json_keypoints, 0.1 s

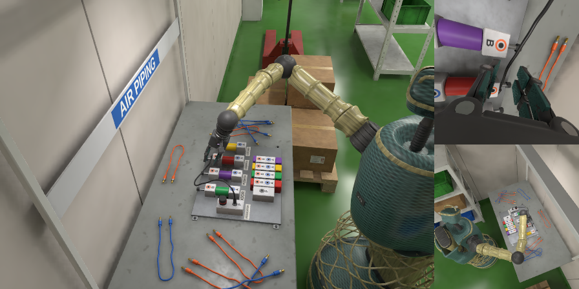R 756 -342 76, 33 -11 -94, 86 -37 34, 36. Base. Camera 880 756 1078, -11 -76 -64, -98 17 -4
{"arm": {"points": [717.0, -329.1, 188.4, 732.2, -331.4, 66.2, 780.4, -352.3, 85.4]}, "base": [0.0, 0.0, 0.000]}

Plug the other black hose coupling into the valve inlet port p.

{"arm": {"points": [722.8, -331.1, 169.9, 738.2, -333.3, 47.7, 786.3, -354.4, 66.9]}}
